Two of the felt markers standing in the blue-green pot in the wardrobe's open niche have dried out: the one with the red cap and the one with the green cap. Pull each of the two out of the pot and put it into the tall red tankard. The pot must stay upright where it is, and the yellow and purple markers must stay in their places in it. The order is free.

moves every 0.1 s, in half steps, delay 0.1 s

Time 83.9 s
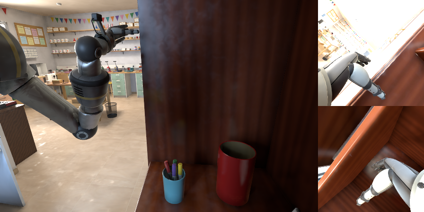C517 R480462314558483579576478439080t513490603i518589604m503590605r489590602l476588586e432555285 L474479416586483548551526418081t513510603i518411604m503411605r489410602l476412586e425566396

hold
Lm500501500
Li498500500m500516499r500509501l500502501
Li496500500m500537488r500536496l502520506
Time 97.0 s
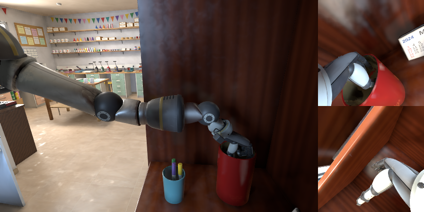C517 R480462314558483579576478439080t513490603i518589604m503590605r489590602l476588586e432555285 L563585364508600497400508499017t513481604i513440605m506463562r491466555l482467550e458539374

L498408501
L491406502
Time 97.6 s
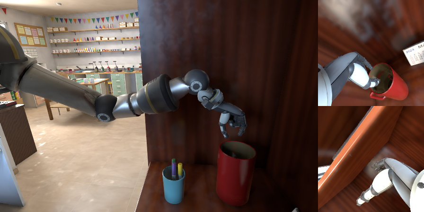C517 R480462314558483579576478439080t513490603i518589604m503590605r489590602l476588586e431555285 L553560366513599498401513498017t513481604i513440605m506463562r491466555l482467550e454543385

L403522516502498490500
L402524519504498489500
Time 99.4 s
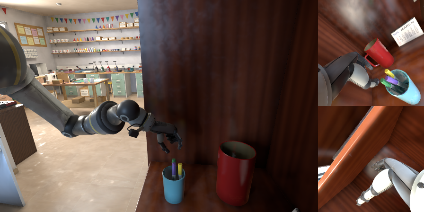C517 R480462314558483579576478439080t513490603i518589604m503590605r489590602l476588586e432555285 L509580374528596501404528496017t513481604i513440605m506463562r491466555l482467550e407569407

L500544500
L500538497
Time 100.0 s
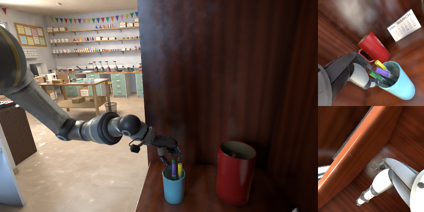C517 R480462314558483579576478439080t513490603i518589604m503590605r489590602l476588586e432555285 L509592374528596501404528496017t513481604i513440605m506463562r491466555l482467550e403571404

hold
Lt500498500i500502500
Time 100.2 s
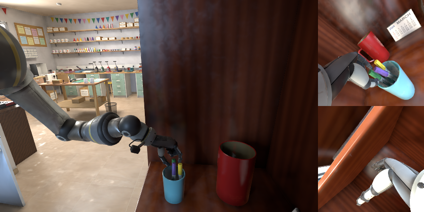C517 R480462314558483579576478439080t513490603i518589604m503590605r489590602l476588586e432555285 L509592374528596501404528496017t513481604i513440605m506463562r491466555l482467550e403571404

Lt500496500i500504500
Lt500496500i500504500
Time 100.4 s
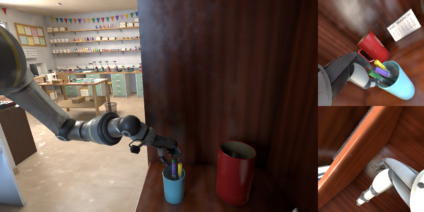C517 R480462314558483579576478439080t513490603i518589604m503590605r489590602l476588586e432555285 L509592374528596501404528496017t513481604i513440605m506463562r491466555l482467550e403571404

Lt500496500i500504500
Lt500497500i500504500
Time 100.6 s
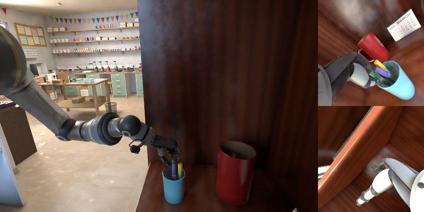C517 R480462314558483579576478439080t513490603i518589604m503590605r489590602l476588586e432555285 L509592374528596501404528496012t513478604i513443605m506463562r491466555l482467550e403571404

Lt499497500i500504500
Lt499497500i500505500
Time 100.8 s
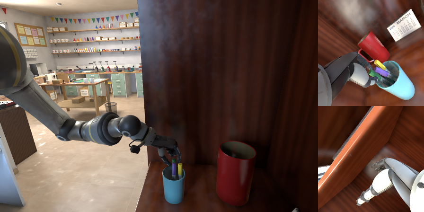C517 R480462314558483579576478439080t513490603i518589604m503590605r489590602l476588586e432555285 L509592374528596501404528496009t513476604i513445605m506463562r491466555l482467550e403571404

Lt500497500i501505500
Lt500496500i500505500
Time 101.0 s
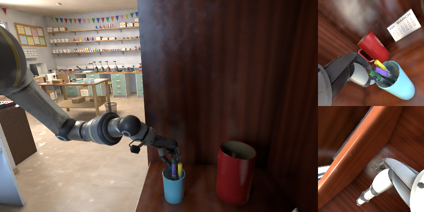C517 R480462314558483579576478439080t513490603i518589604m503590605r489590602l476588586e432555285 L509592374528596501404528496006t512474604i513448605m506463562r491466555l482467550e403571404

Lt500499500i500502500
Lt501494498i501507497l500500499
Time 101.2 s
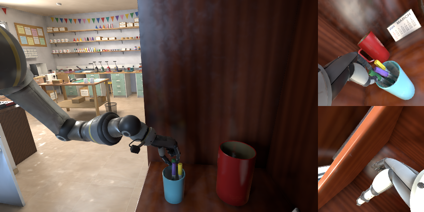C517 R480462314558483579576478439080t513490603i518589604m503590605r489590602l476588586e432555285 L509592374528596501404528496005t512474605i513449606m506463562r491466555l482467550e403571404

Lt501488496i502512495m500500497r500500498l500500498
Lt502485495i503514494
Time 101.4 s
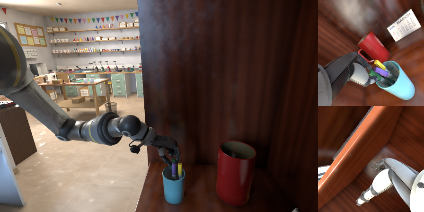C517 R480462314558483579576478439080t513490603i518589604m503590605r489590602l476588586e432555285 L509592374528596501404528496005t512474604i513450605m506463562r491466555l482467550e403571404

Lr500500498l501500498
Li502512496m500500497r500500498l501500498
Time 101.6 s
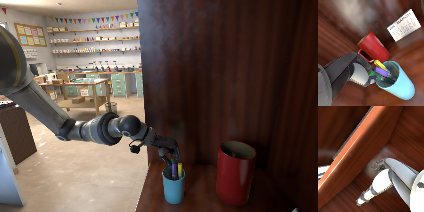C517 R480462314558483579576478439080t513490603i518589604m503590605r489590602l476588586e432555285 L509592374528596501404528496004t513473604i514451605m506463559r491466553l482467548e403571404

Lr500500498
Lm500500497r500500498l500500498
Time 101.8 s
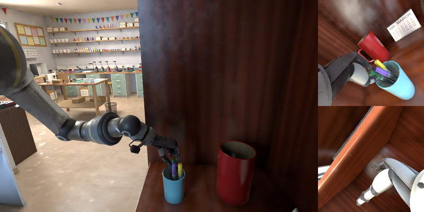C517 R480462314558483579576478439080t513490603i518589604m503590605r489590602l476588586e432555285 L509592374528596501404528496003t513473604i514451605m506463558r492466552l483467547e403571404

hold
L500490500m500500497r500500498l500500498
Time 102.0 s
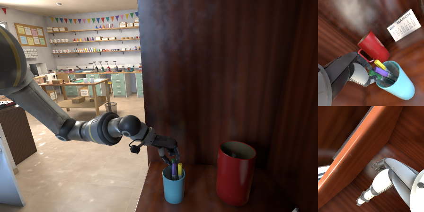C517 R480462314558483579576478439080t513490603i518589604m503590605r489590602l476588586e432555285 L509592374528596501404528496003t513473604i514451605m506463556r492466551l482467546e403571404

L500472503
L501450504
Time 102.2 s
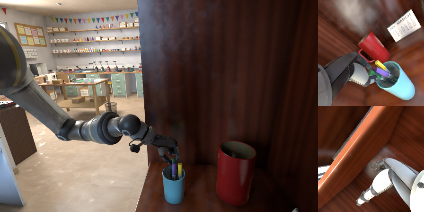C517 R480462314558483579576478439080t513490603i518589604m503590605r489590602l476588586e432555285 L509591374528596501404528496003t513473604i514451605m506463555r492466550l482467545e403571404

L501430504i502513495m500499498r500499498l500499499e523482520
L501414504e531478523
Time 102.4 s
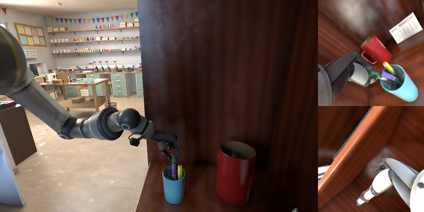C517 R480462314558483579576478439080t513490603i518589604m503590605r489590602l476588586e432555285 L509584375528596501404528496003t513472604i514450605m506463554r492466550l482467545e405570405

L500404506
L501398504
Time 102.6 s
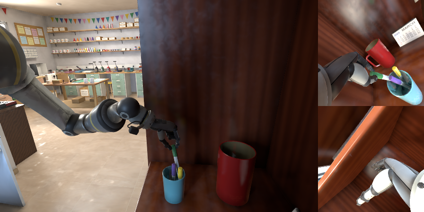C517 R480462314558483579576478439080t513490603i518589604m503590605r489590602l476588586e432555285 L509574375528596501404528496004t513472604i514450605m506462553r492465548l482466544e408568408

L504396505r500499499l500499499
L513400502
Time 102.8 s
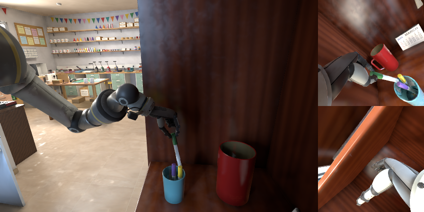C517 R480462314558483579576478439080t513490603i518589604m503590605r489590602l476588586e432555285 L510563376528596501404528496004t513472604i514450605m506462553r492465548l482466544e413565410

L531406499501500502500
L556422494503502503500
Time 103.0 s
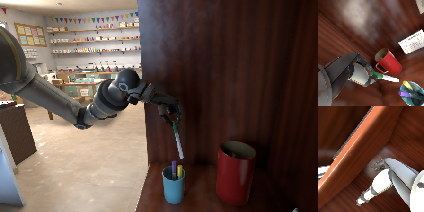C517 R480462314558483579576478439080t513490603i518589604m503590605r489590602l476588586e432555285 L511552376528596501404528496004t513472604i514450605m506462553r492465548l482465543e419562410

L579448487503502503500
L595470484503502503500
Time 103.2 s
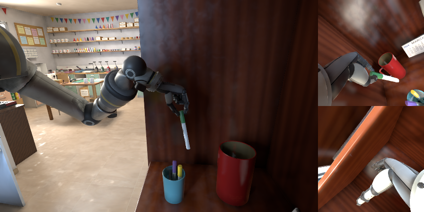C517 R480462314558483579576478439080t513490603i518589604m503590605r489590602l476588586e432555285 L518544375527596502404527497004t513472604i514450605m506462553r492464547l482465543e428557408

L600488481504502505500
L600498481504502505500
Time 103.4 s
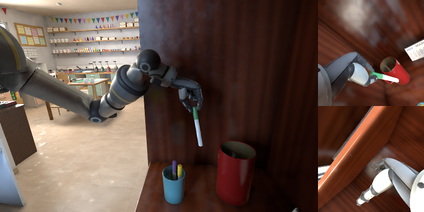C517 R480462314558483579576478439080t513490603i518589604m503590605r489590602l476588586e432555285 L529542373525597503403525498004t513472604i514450605m506462553r492464547l482465543e437553404

L602502480504502502500
L602502480504502502500
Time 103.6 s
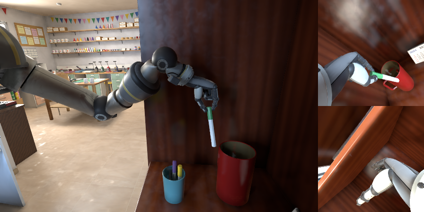C517 R480462314558483579576478439080t513490603i518589604m503590605r489590602l476588586e432555285 L537542372523597504403523499004t513472604i514450605m506462553r492464547l482465543e445548399

L600500481503502503500
L587500484503500503500
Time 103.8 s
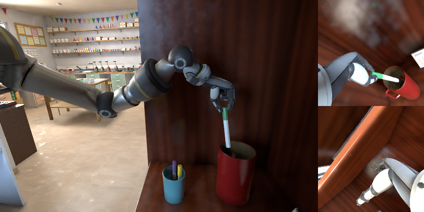C517 R480462314558483579576478439080t513490603i518589604m503590605r489590602l476588586e432555285 L551542369522597506402522500004t513472604i514450605m506462553r492464547l482465543e452542393

L566502487503500500500
L540502491
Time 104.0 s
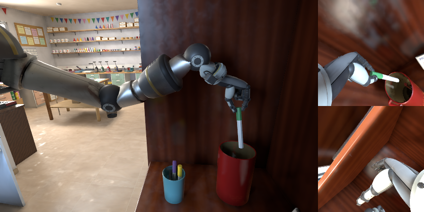C517 R480462314558483579576478439080t513490603i518589604m503590605r489590602l476588586e432555285 L560541367520598506402520500004t513472604i514450605m506462553r492464547l482465543e458535386

L517502495
L504502499500500500500
